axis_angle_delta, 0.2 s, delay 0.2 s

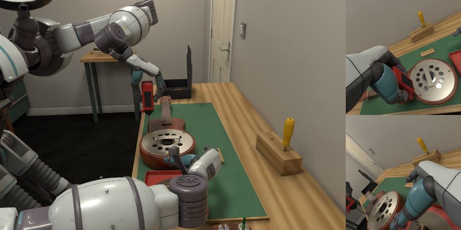R 673 -244 149, -40 85 -34, 91 42 0, 80, tips 21 -11 152, 21 126 154, 9 54 93. L 532 10 238, 0 -1 -100, -96 -28 1, 36, tips 12 -27 152, 31 -80 155, 7 -85 155. Base. Camera 641 -881 585, -2 90 -43, 100 1 -2

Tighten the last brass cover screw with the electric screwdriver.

right position: 0.0 0.0 0.1; rotation: 0.36 -0.90 -0.25 0.1; gripper: 8.0; index: 0.0 -0.1 0.0; middle: 0.0 0.0 -0.1
left position: 2.8 0.2 3.4; rotation: 0.00 0.00 -1.00 2.7; gripper: 2.1; thumb: 0.9 -2.6 -0.6; index: -0.1 1.5 -0.4; middle: 0.0 1.1 -0.3
base: 0.0 0.0 0.0
